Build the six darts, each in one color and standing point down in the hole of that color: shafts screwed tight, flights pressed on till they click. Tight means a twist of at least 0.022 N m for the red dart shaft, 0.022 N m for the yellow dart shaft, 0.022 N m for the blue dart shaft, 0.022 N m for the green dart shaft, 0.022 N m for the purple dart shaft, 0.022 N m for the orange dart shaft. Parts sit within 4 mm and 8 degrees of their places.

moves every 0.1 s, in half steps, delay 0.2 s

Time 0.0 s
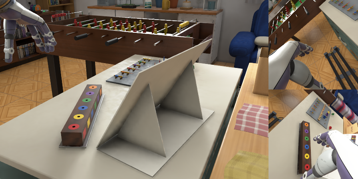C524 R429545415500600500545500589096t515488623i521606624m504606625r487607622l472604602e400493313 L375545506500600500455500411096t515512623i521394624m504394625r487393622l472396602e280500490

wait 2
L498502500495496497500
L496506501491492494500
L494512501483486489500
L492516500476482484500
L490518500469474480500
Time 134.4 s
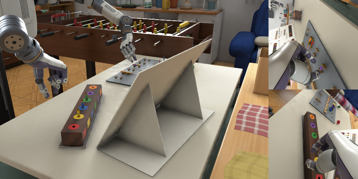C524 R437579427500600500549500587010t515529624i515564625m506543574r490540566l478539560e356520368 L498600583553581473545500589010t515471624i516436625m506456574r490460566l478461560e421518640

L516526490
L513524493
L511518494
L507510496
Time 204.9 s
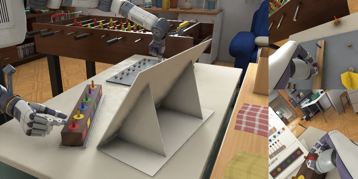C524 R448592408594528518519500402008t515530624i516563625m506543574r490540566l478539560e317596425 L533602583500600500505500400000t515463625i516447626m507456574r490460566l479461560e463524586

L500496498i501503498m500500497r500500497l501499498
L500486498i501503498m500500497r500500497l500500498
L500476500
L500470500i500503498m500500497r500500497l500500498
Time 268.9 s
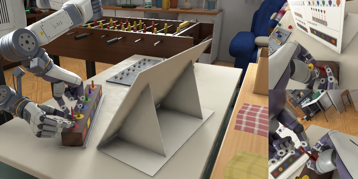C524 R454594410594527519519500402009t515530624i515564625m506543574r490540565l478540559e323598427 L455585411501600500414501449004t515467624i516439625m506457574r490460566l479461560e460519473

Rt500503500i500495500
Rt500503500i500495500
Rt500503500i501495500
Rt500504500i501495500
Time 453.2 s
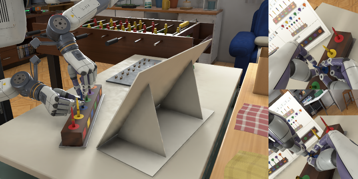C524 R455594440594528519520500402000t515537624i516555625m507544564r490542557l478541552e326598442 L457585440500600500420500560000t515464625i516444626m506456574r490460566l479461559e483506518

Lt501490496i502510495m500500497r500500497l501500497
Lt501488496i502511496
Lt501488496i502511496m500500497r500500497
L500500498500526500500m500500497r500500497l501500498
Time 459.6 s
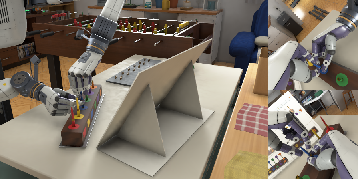C524 R455594440594528519520500402000t515537625i517555625m507545563r490543556l478541551e326599442 L457586440501600501556499583004t515467625i516440626m506456574r490459566l479461559e484506531

L498498502500456500500e485432475
L496500503500462502500e494476493
L498500500500462502500
L502500500500462500500e512554530
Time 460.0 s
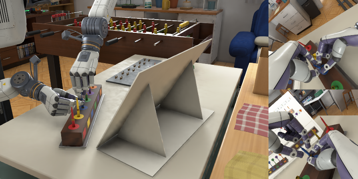C524 R455594440594528519520500402000t515537625i517555625m507545563r490543556l478541551e326599442 L457586440500600500523500597004t515467625i516440626m506456574r490459566l479461559e481491528

L502500500500456500500e516580540
L502500502500432500500e513606532
L502498500500416498500
L502498500498438498500
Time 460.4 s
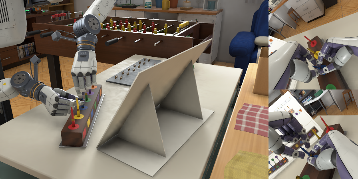C524 R455594440594528519520500402000t515537625i517555625m507545563r490543556l478541551e326598443 L457586440499600500493500600004t515467625i516440626m506456574r490459566l479461560e483499533

L501496496498474498500
L500502500
Rt501512496i501490497
hold
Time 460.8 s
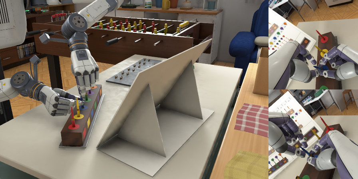C524 R455594440594528519520500402000t515537625i517555625m507545563r490543556l478541551e326599442 L457585440500600499459501591004t515467625i516440626m506456574r490459566l479461560e484511533

L496500501
L495500503
hold
hold
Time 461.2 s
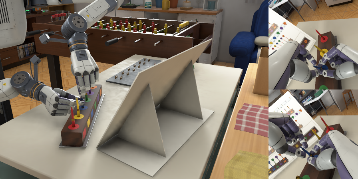C524 R455594440594528519520500402000t515538624i516555626m507545563r490543556l478541551e326599442 L457585440500600499459501591004t515467625i516440626m506456574r490459566l479461560e484511533

hold
Lt500493500i500505500
hold
Li501506500
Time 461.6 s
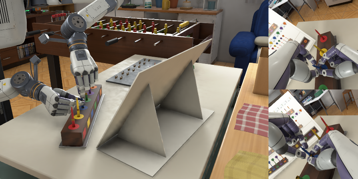C524 R455594440594528519520500402000t515538624i516555626m507545563r490543556l478541551e326599442 L456586440500600499459501591004t515467625i516440626m506456574r490459566l479461560e484511533

Lt500494499i501506499
Li501504498
Lt501490497i501508497m500500498r500500499l500500499
Lt502486495i502512495m500500497r500500497l500500497
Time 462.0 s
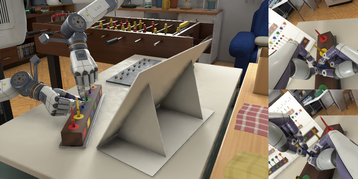C524 R455594440594528519520500402000t515538624i516555626m507545563r490543556l478541551e326599442 L456585440500600499459501591000t515462625i516444626m506456574r490459566l479461560e484511533

hold
L500500500502518500500t501487495i502513495m500500497r500500497
L498502500502552500500m500500497r500500497l501500498
L500500500502576500500m500500497l501499498e496448511
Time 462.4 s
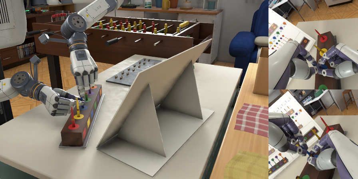C524 R455594440594528519520500402000t515538624i516555626m507545563r490543556l478541551e326599442 L456586440500600499460501592000t515460625i516444626m506456571r490459563l479461557e484511533

L500500500500572502500m500500497r500500497l501499498
L500500498498556500500t501488496m500500497r499500497l500500498e492444483
Rt501509497i501492497 L500500500498548500500e492456483
Rt500505498i501495498 L502500500500548500500t501490497i502511497m500500497r500499497l500500498e498488490
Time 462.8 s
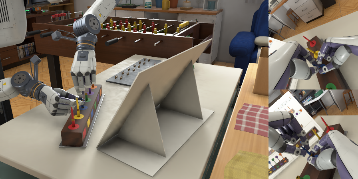C524 R456594440594528519520500402000t515539624i516555626m507545563r490543556l478541551e326598443 L456586440500600501506499600000t515460624i516444626m506456568r491459560l480460555e483503535

Rt500507497i501493497m500500501 L502500500500550500500i502511496m500500497r500499498l500499498e505530505
Rt500508497i501492497 L500500500500556500500t500489496i502512496
Rt501510497i502491497 L500500500500560500500t499488496i502513495m500499498r499499499l500499499
Rt501511496i502490496m500500499 L498500498500564500500
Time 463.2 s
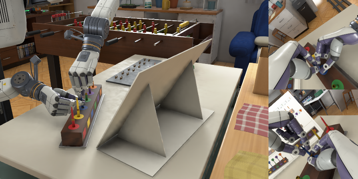C524 R456594440594528519520500402000t515538624i516555625m507545563r490543556l478541551e326599443 L456586440500600500539500592000t516460625i516445626m507456564r490459557l479459552e483500533

L498500498500578500500r500499499l500499499
L498500500500596500500t498491497i502509497r500499499e500538439
L498500500500606500500t498493497i502508497r500499500
L496500499500612500500t498492497i502509497m500500501l500500501
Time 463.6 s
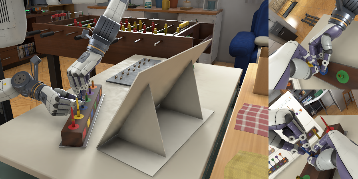C524 R456594440594528519520500402000t515538624i517555625m507545563r490543556l478541551e326599443 L456586440500600500579500561000t517460625i516445626m507455563r490458556l478458551e484512531

L496502501502610500500t499495499i501507498r500500501e482514404
Re498498498 L496500503502610500500t501496499m500501502r500500502l501501502
L499500504502610498500t503497499m500501502e473494408
Re499508496 L501500504502610498500m500501502
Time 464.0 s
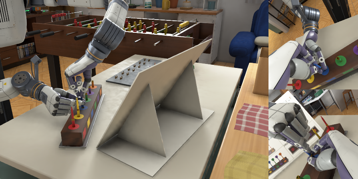C524 R456594440594528519520500402000t515538624i517554625m507545563r490543556l478541551e326598443 L456585440500600499599500488000t513458624i517445626m507455564r490458557l478458552e482517513

L503498504502612498500t503495498i501507497e470488423
L501500504502606498500t502496499i501506498r500501501
L502498502502574498500t502494499i501506498e482484461
L502500502t502493498i501507497r500500499
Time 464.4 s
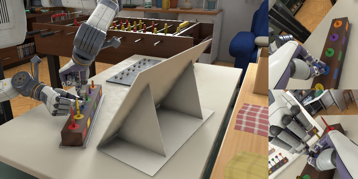C524 R456594440594528519520500402000t516538624i517554625m507545563r490543556l478541551e326599443 L455586440500600499561500421000t514459624i516446625m507456566r490458558l479459553e476516496

Lt502493498i502509497m500499499l500500499
L502500502500500500500t502492497i502510496m500499498r500499498
Lt503492497i502510496l500499498
Lt503491497m500500498r500499498
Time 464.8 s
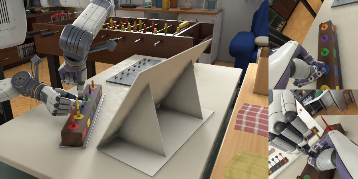C524 R456594440594528519520500402000t516538624i517554625m507545563r490543556l478541551e326599443 L455586440500600500540500409000t514457624i517447625m507456565r490458558l479459553e474514491

Lt502491496
Lt502494497i501507497m500500501r500500501l500500501
Lt502502499i500500499m500501505r500503503l500500503
Lt502510502i499493501m500501509r500503507l500501505
Lt502511502i499492501m500501505r500502507l501502507
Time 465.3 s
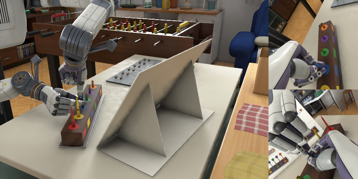C524 R456594440594528519520500402000t516538624i517555625m507545563r490543556l478541551e326599443 L455586440499600500540500408000t514455623i517447625m507455563r490457556l478458551e474515491

Lt502510502i499492501r500500506
Li499496500m500500502
Lt500501500i500499500m500501503r500500502
L500500500500496500500i500501500l500501501
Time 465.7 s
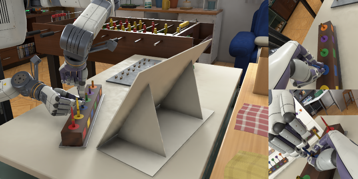C524 R456594440594528519520500402000t516538624i517554625m507545562r490543556l478541551e326599442 L456586440500600500540500408003t515466625i516440625m507456570r490460564l479460558e474514491

L500500500500464500500m499500502
L500500500500422500500e518510539
Re496494501 L500500500500396500500
L500500500500392500500e530508574
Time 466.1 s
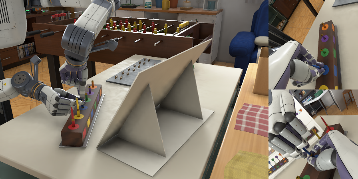C524 R456594440594528519520500402000t516538624i517554625m507545562r490543556l478541551e326599442 L456586440500600500548500412004t515467625i516439626m507457573r490460566l479461560e475515492

L498502500500390500500
L502496498498388500500e528496596
L500500500498388500500
L500498500498390500500e518486596
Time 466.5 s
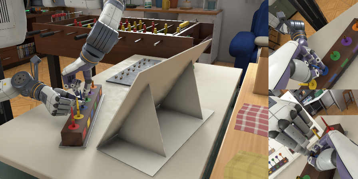C524 R456594440594528519520500402000t516539624i517554625m507545562r490543556l478541551e326599443 L456586440500600500592500460004t515467625i516439626m506457574r490460566l479461560e480517506

L500500500498390500500
L500498500498392500500e505466585
L498498500496406501500
L498498500496424501500e498446537
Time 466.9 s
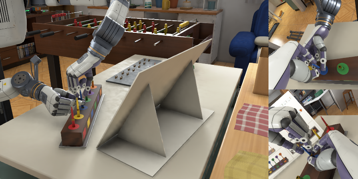C524 R456594440594528519520500402000t516539624i517555625m507545562r490543556l478541551e326598443 L456586440501600501589499546004t515467625i516439626m506457574r490460566l479461560e484515525

L498498500498434500500e494428511
L500498500500440500500
L498498500500448500500
L498500500500454500500e495472495
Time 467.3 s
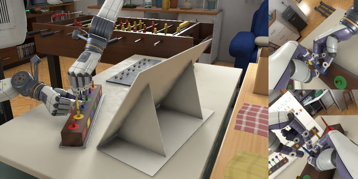C524 R456594440594528519520500402000t516539624i517554625m507545562r490543556l478541551e326599442 L457586440500600500548500588004t515467625i516439626m506457574r490460566l479461560e483504533

L496500501500456500500e503520514
L498500500500454500500e510556531
L500500500500446500500e511578532
L502500500500424500500e508604519
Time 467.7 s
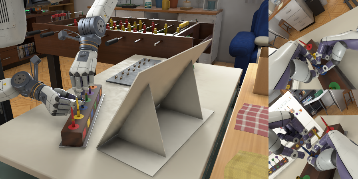C524 R456594440594528519520500402000t516539624i517555625m507545562r490543556l478541551e326599443 L456586440500600500516500599004t515467625i516439626m506457574r490460566l479461560e482498533

L502500500498416500500
L502496500498444498500
hold
hold
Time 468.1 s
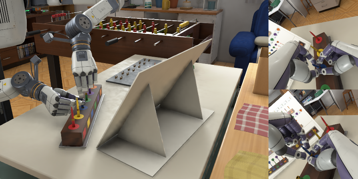C524 R456594440594528519520500402000t516539624i517555625m507545562r490543556l478541551e326599443 L456586441499600500468500595004t515467625i516439626m506457574r490460566l479461560e484515536

hold
L500500500
Rt501509497i501492497
Rt500504499i500496499
Rt500499500i500501500
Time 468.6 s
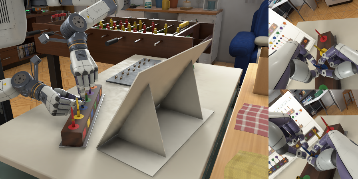C524 R456594440594528519520500402000t516539624i517555625m507545562r490543556l478541551e326599443 L456585440500600500459500591004t515467625i516439626m506457574r490460566l479461560e484516535

Rt500497500i500502500
Rt500496500i500504500
Rt500496500i500504500
hold
Rt500497500i499503500m500499504r500498503l500500502
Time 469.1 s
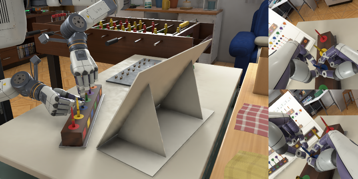C524 R455594440594528519520500402000t516536624i517557625m507545562r490543556l478541551e326599443 L456585440500600500459500591004t515467625i516439626m506457574r490460566l479461560e484516535

Ri499502500r500499503l500499503
Rt500498500i499502500m500499508r500498506l501498506
Rm499500505
Rl500500503
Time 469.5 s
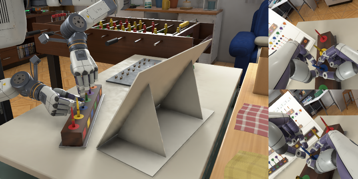C524 R455594440594528519520500402006t515532624i516561625m507544565r490542558l478541553e326599443 L456585440500600500459500591004t515467625i516439626m506457574r490460566l479461560e484516535

Rm500500502r500500502l500500502
Rm500500502r500500502l500500502
Rm500500502r500500502
Rm500500502r500500502
R498500498m500500502l501500501
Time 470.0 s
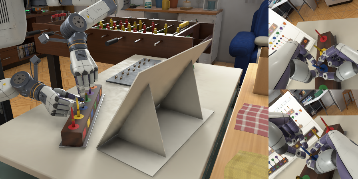C524 R455594440594528519520500402007t515531624i516563625m506544571r490541564l478539558e326599443 L456585440500600500459500591004t515467625i516439626m506457574r490460566l479461560e484516535

Rm500500502r500499502
R498500498
R498500498
hold
hold
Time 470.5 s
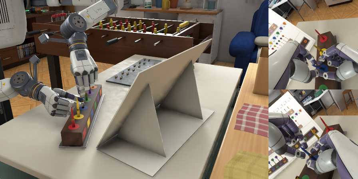C524 R455594440594528519520500402007t515531624i516563625m506543574r490540566l479539559e325599442 L456585440500600500459500591004t515467625i516439626m506457574r490460566l479461560e484516535

Rt500501500i500498500
Rt500503500i500496500
hold
Rt499503500i500496500
Rt499503500i500496500
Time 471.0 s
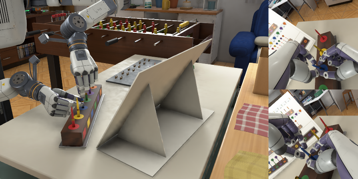C524 R455594440594528519520500402004t515533624i516560625m506544574r490540567l479539560e325599442 L456585440500600500459500591004t515467625i516439626m506457574r490460566l479461560e484516535

Ri501496500
Rt500503500i500495500
Rt500503500i500495500
Rt500502500i500497499r500500499
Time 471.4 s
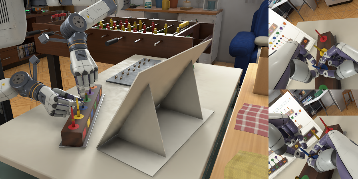C524 R455594440594528519520500402000t515535624i516556626m506544574r490540567l479539560e325599442 L456585440500600500459500591004t515467625i516439626m506457574r490460566l479461560e484516535

Rt501506498i501494497m500500498r500501498l500500498
Rt502509497i502491496m500500497r500500497
Rt501509497r500500497l501500497
Rt501510497i502491497m500500497r500500497
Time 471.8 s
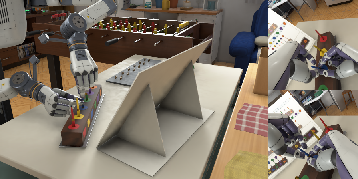C524 R455594440594528519520500402000t515536624i516555626m506544574r490540566l479539559e325599442 L456585440500600500459500591004t515467625i516439626m506457574r490460566l479461560e484516535

Rm500500497r500500497l501501498
Rm500500497r500500497l500500498
Rm500500497r500500497l500500498
hold
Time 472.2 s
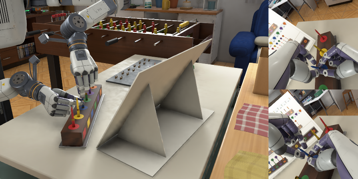C524 R455594440594528519520500402000t515537624i517554625m506544569r490540562l479540556e325599442 L456585440500600500459500591004t515467625i516439626m506457574r490460566l479461560e484516535

Rm500500497r500501497l500501498
L502500500
R500500498m500500497r500501498l500501498 L504500497
hold
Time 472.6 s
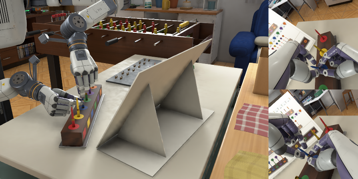C524 R455594440594528519520500402000t515537624i517554625m506544566r490540559l479540553e325599442 L456585440500600500459500591004t515467625i516439626m506457574r490460566l479461560e484516535

Rm500501498r500501498l500501498 L502500500
hold
hold
R498500500r499502499
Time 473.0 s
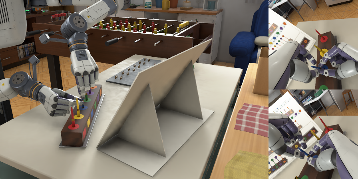C524 R455594439594528519520500402000t515537624i517554625m506544564r490541557l478541552e325599442 L457585440500600500459500591004t515467625i516439626m506457574r490460566l479461560e484516535

R498500498
hold
Rt502504499i500497499m500500501r500500501l500500501 L502502500
Rt501501500i500499500m500500502r500499502l501499502
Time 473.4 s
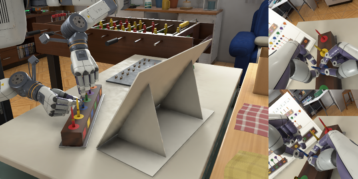C524 R454594439594528519520500402000t515540623i518550624m506545563r490543556l478542551e324599442 L457585440500600500459500591004t515467625i516439626m506457574r490460566l479461560e484516535

hold
Rm500500502r500499502
Ri500498499l500500501
Rt501502499 L502500502
L503500504
L503500505
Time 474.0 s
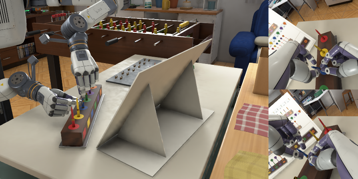C524 R454594439594528519520500402000t515542623i518549624m506545566r490542558l478541553e324599442 L457586440500600500459500591004t515467625i516439626m506457574r490460566l479461560e484516535

Rt501502500
hold
hold
Rm500499501 Lt500495500i501505500
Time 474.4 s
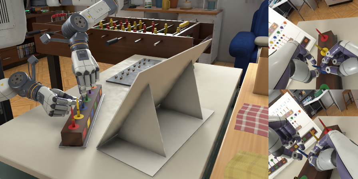C524 R454594439594528519520500402000t515542622i517549624m506545566r490542559l478541553e324599442 L457586441500600500459500591004t515467625i516439626m506457574r490460566l479461560e484516536

Rr500500501l501500501
Lt500495500i501505500
Lt500495500i500505500
Lt500495500
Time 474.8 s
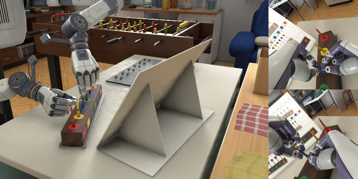C524 R454594439594528519520500402000t514542623i517549624m506544567r490542559l478541554e324599442 L457586441500600500459500591000t515463625i517443626m506457574r490460566l479461560e484516536

Lt500497499i500504499
Lt500493497i501508497m501500498r500499498l500499498
Lt501488495i502512495m501500497r500500497l501500497
hold
Lt501487496i502513495m500500497r500500497l501499497
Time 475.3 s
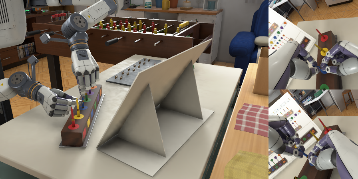C524 R454594439594528519520500402000t514542623i517549624m506544567r490542560l479541554e324599442 L457585441500600500459500591000t515462625i516445626m506457574r490460566l479461560e484516536

Lm500500497r500500497l501500497
Lm500500497
L502500500500518500500m500500497r500500497l500500498
L500500500500552500500
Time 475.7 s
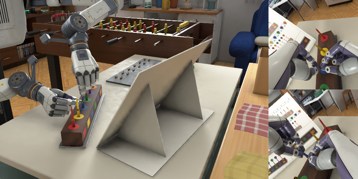C524 R454594439594528519520500402000t514542623i517549624m506544567r490542560l479541554e324599442 L457586441500600500459500591000t515461624i516446626m507457570r490460562l479460556e484516536

L502500502500570500500m500500497r500500497l500500498e497456517
Rt501502499i500497499 L502500502500550500500
Rt501503499r500500499l500500499 L502500500m500500497r499499498l500499498
Rt502505498i501495498m500501499
